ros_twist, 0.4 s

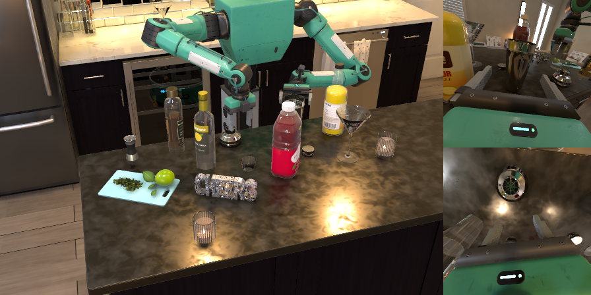R 600 -315 113, -2 0 -100, -15 99 0, 70. L 500 -19 110, 85 -53 -1, -53 -85 -1, 110. Base. Camera 2135 -983 1042, -79 31 -52, 37 93 -2

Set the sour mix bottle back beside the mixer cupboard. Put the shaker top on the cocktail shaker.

right_twist: {linear: {x: -0.001, y: 0.001, z: 0.001}, angular: {x: 0.00, y: 0.00, z: 0.00}}
right_gripper: {position: 0.070}
left_twist: {linear: {x: 0.008, y: -0.020, z: -0.001}, angular: {x: 0.01, y: -0.02, z: 0.05}}
left_gripper: {position: 0.110}
cmd_vel: {linear: {x: 0.000, y: 0.000}, angular: {z: 0.002}}
